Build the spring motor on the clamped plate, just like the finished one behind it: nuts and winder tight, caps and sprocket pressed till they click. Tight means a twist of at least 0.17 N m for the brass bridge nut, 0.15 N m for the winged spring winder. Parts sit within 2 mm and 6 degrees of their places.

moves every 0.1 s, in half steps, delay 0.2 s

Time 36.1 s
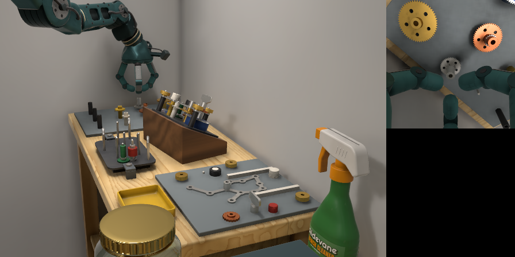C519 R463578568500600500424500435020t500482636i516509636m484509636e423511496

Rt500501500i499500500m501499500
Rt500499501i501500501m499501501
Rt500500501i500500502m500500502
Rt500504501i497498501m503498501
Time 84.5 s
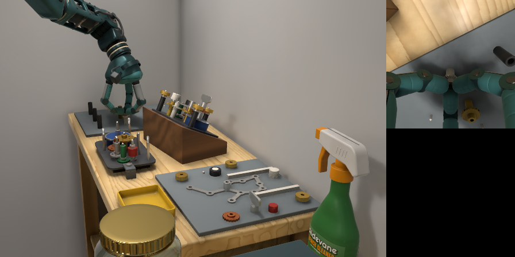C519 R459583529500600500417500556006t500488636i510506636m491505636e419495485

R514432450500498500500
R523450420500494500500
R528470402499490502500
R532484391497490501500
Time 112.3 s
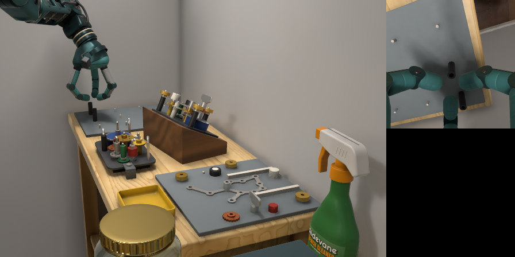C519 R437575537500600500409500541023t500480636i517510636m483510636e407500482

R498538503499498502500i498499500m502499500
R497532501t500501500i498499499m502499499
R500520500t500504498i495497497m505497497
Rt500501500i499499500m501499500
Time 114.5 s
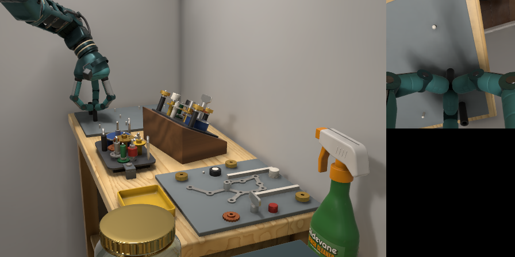C519 R436583537500600500408500540007t500488636i510506636m490506636e408497486

R552462427
R566468412
R567470410
R568470413
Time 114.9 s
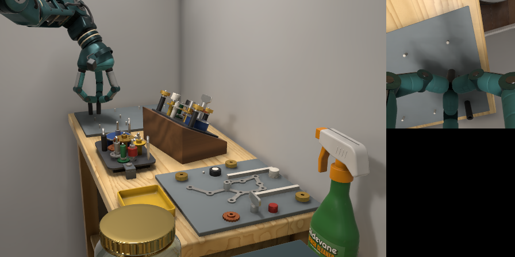C519 R442575529500600500408500540007t500488636i510506636m490506636e408503474

R566472412
R565472413
R561474416
R551482433
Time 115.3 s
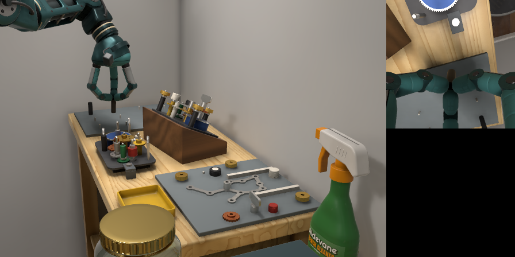C519 R456568510499600500408499540007t500488636i510506636m490506636e409507460

R536494454
R518500478
hold
hold
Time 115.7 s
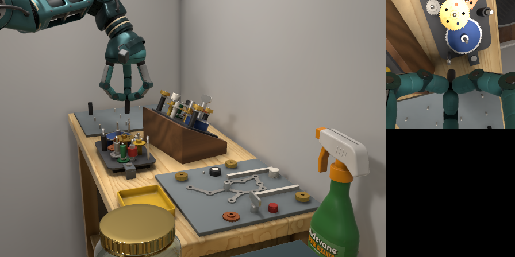C519 R467565496499600500408499540007t500488636i510506636m490506636e408509453

hold
R498502499
R499506497501502498500
R499508497
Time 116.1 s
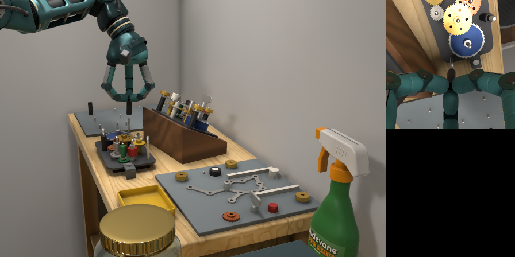C519 R467565495500600500408500540007t500488636i510506636m490506636e408509453

R498510499
R498512499
R498512499
R499512502
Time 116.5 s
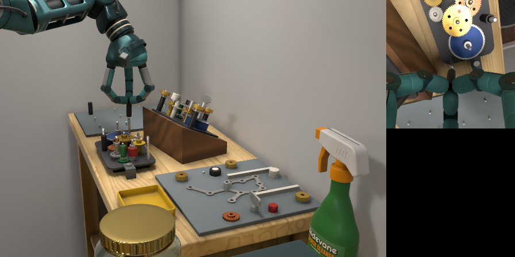C519 R467566495500600500409500541007t500488636i510506636m490506636e407509452

R499510502
R498510503
R498512503
R499512502
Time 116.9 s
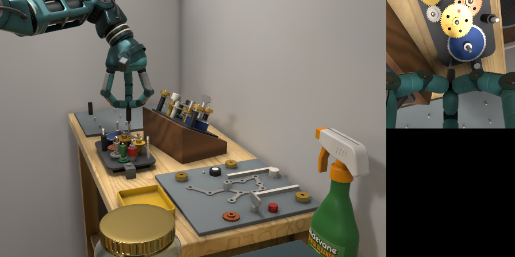C519 R467569495500600500409500541007t500488636i510506636m490506636e407509452

R500512500
R500512500
R500512500
R500510500
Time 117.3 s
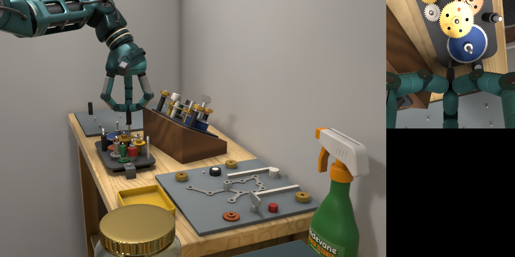C519 R467571495500600500409500541007t500488636i510506636m490506636e407509452

R500512500
R500512500
R500512500
R500510500
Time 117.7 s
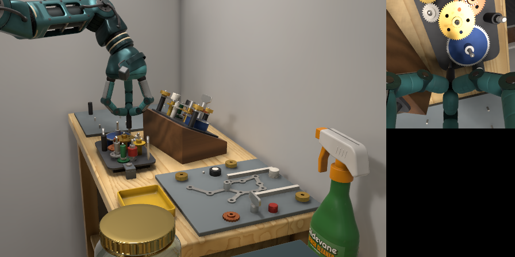C519 R467574495500600500409500541007t500488636i510506636m490506636e408509453

R500510500
R500512500
R499512502
R499512502
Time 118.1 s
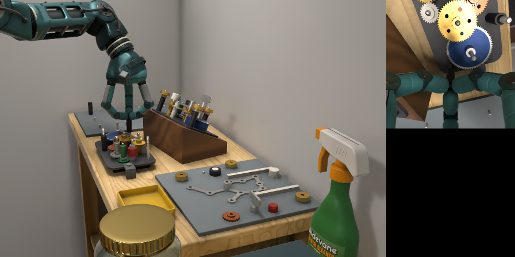C519 R467576495500600500409500541007t500488636i510506636m490506636e408509453

R500512500
R500512500
R500512500
R499510502
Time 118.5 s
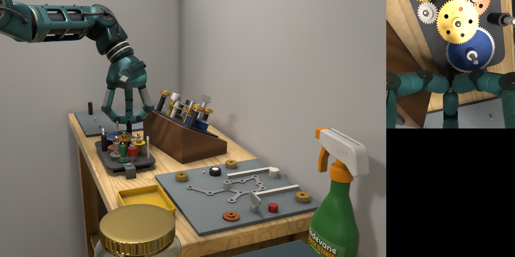C519 R467578495500600500409500541007t500488636i510506636m490506636e408509453

R500506500
hold
hold
R499502502t500503498i496497497m504497497
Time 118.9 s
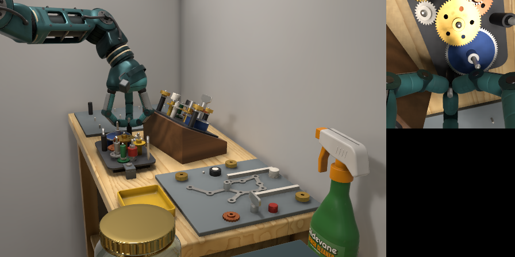C519 R467580495500600500409500541007t500488636i510506636m490506636e408509453

Rt500499500i499500500m501500500
Ri501500500m499500500
Rt500498500i502501500m498501500
Rt500497500i503502500m497502500
Rt500497500
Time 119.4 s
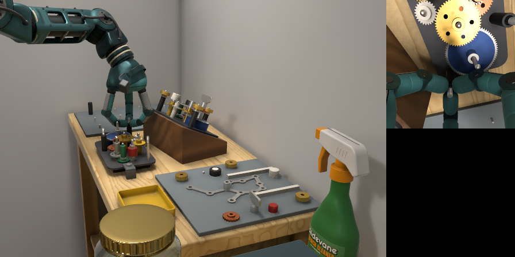C519 R467580495500600500409500541007t500488636i510506636m490506636e408509453

Ri502501500m498501500
hold
R500488500i501501500
R498466503
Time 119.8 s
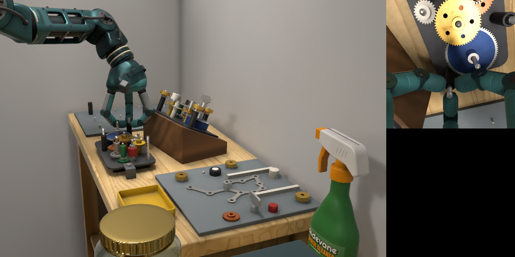C519 R467580495500600500409500541013t500485636i513507636m487507636e408509453

R488450516500498500500t500496500i504502500m496502500
R474448538500492500500
R464460555500480500500
R459478562500462500500
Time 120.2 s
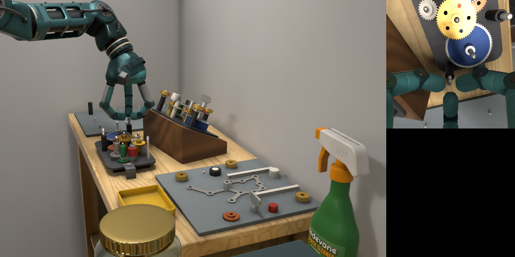C519 R466575497501600500409500541016t500484636i514508636m486508636e408509453

R455494569499452502500
R448498581499450502500
R443498589500450500500
R439498592502452501500
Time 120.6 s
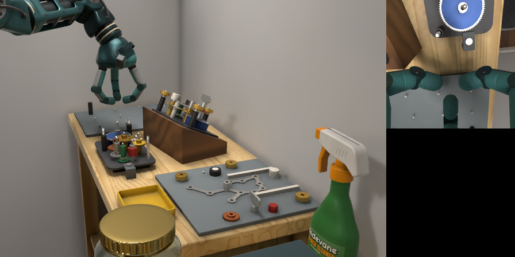C519 R458569509501600500402501518022t500481636i517510636m483510636e407508455

R441498593502452501500
R442498591502452501500
R440498590502452501500
R439498592502452501500
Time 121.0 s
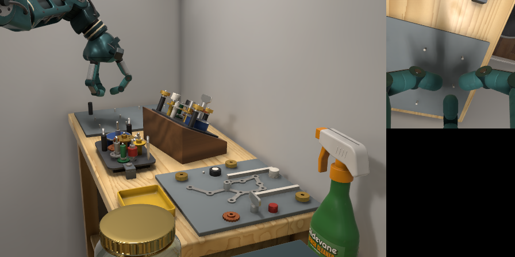C519 R446569528501600500401501483022t500480636i517510636m483510636e406507463

R447502582500456500500
R456510567500462500500
R470522545502474501500
R483536527502488501500
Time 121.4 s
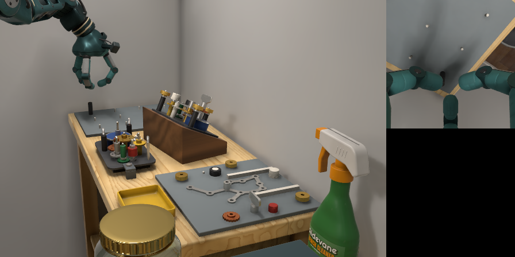C519 R434569546501600500412501452022t500480636i517510636m483510636e405504474

R494534510
R498518503
hold
hold
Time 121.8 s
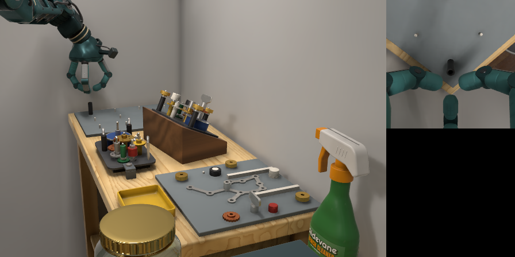C519 R429575553501600500419500441022t500480636i517510636m483510636e405501480

hold
R501516498t500501500i499499500m501499500
R501532498t500503499i496498498m504498498
R501538498501498503500t500501500i499499500m501499500
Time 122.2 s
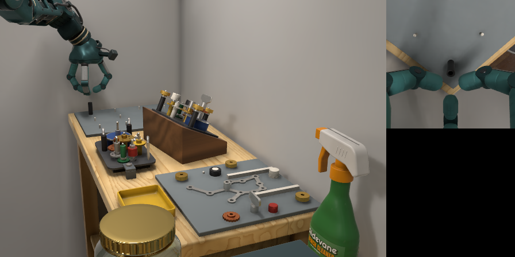C519 R429575553501600500419501442022t500480636i517510636m483510636e405501480

R502532501t500503499i496498498m504498498
R500520500t500500501i500500501m501500500
Rt500502499i496498498m504498498
R500500500t500499501i502501501m498501501
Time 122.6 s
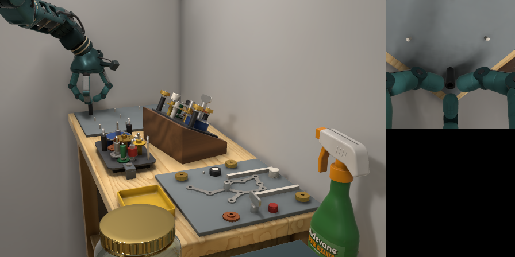C519 R430583553499600500419500441016t500483635i514508635m486508635e405500482

Rt500502501i499499501m501500502
Rt500504501i498499502m502499502
hold
Rt500505500i496498500m504498500
Rt500505500i496497500m504497500
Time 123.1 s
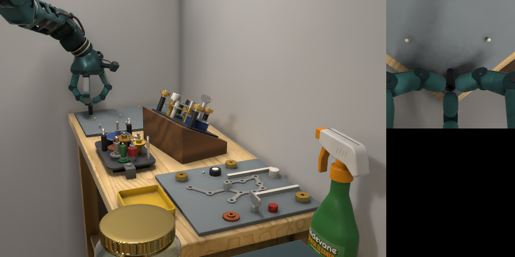C519 R430583553499600500419500441012t500486636i513507636m487507637e406500482

Ri495497500m504497500
Rt500501499i498499498m502499498
Rt500502497i495497495m505497495
hold
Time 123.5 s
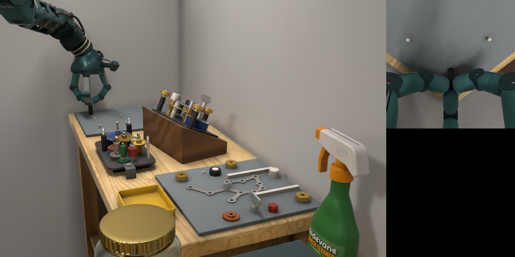C519 R430582553499600501419500441007t500489637i510506638m490506638e406500482

Rt500503497
Rt500504497i495497496
hold
Rt500505497i493496495m506496495
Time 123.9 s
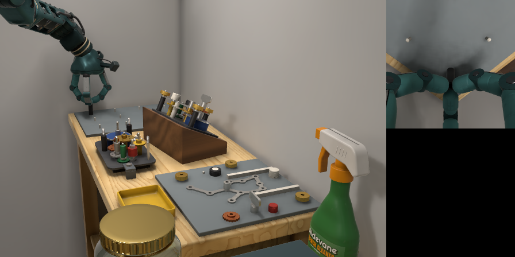C519 R430583553499600501419500441007t500488636i510506636m490506636e406500482

R500498500
R502476497t500506496i492495494m508495494
R505452491500502500500
R516448474500508500500
R527458456500514500500
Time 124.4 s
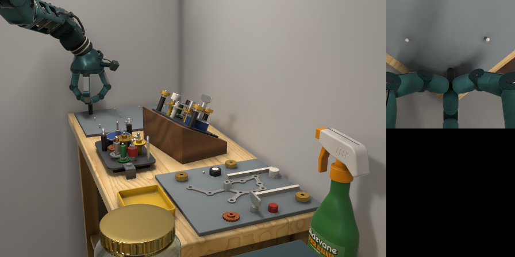C519 R430581553499600500419500441007t500488636i510506636m490506636e405500481

R541472429498522499500
R553482415498528499500
R559488405500532500500
R560488403500532500500
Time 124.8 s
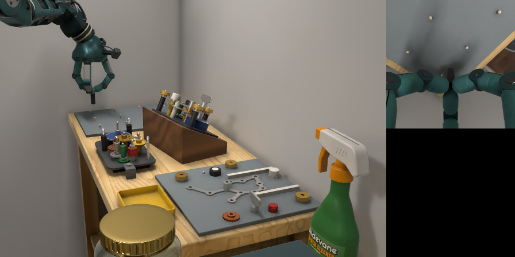C519 R435572544500600501414500449007t500488636i510506636m490506636e405505471

R559488400498532499500
R559488400498530499500
R559488400498530499500
R559488400498532499500
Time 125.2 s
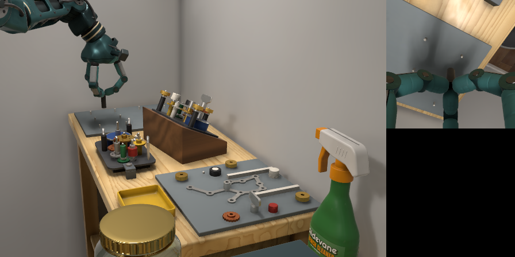C519 R447569524500600501405500470007t500488636i510506636m490506636e405508457

R558486402500532500500
R559486400500532500500
R561488401498530499500
R561488401498530499500
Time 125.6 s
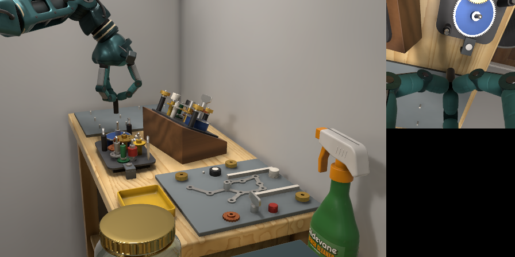C519 R459567503500600501400500492007t500488636i510506636m490506636e403510448

R560486403498532499500
R557486404498532499500
R557488408498532499500
R550492418498530499500
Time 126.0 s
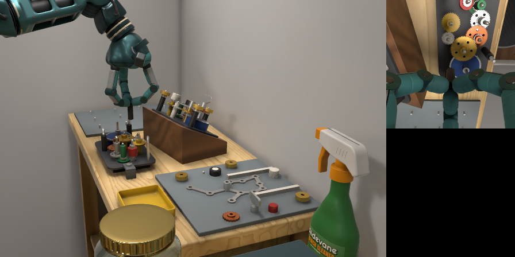C519 R471564483499600501401499514007t500488636i510506636m490506636e401510444

R537506440497520501500
R525518464
R512518484498502499500
hold
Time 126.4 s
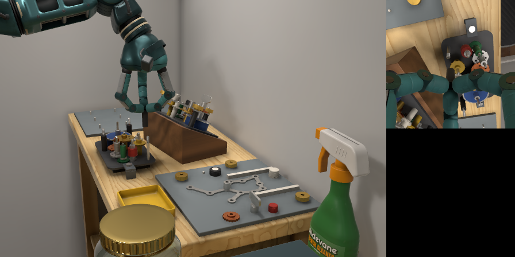C519 R481563466499600501406499533007t500488636i510506636m490506636e404510445

hold
hold
hold
hold
